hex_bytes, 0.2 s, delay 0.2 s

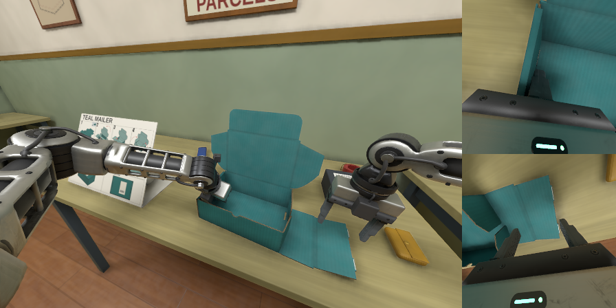R 272 330 256, -8 100 5, 87 9 -48, 80. L -47 387 424, 11 86 51, 90 13 -42, 0. Base. Camera 412, 0 45 89, 100 0 0

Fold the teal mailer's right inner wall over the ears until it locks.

7FC7EC8F080080080045E800800800800800800FFF800800800
